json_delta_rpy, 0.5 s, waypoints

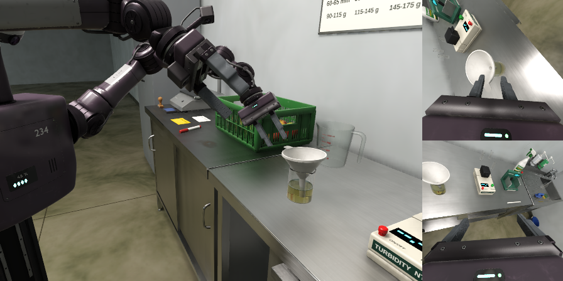R 611 53 1220, 76 -1 -65, 44 -73 53, 110. L 656 339 1065, 58 -24 -77, -81 -9 -58, 36. Camera 747 -391 1307, -35 88 -33, 93 36 -1

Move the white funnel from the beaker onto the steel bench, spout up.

{"right": {"position": {"x": 0.2, "y": 0.1, "z": -0.1}}, "left": {"position": {"x": 27.2, "y": -18.3, "z": -37.0}, "rotation": {"roll": -1.2, "pitch": -2.3, "yaw": 0.0}}}
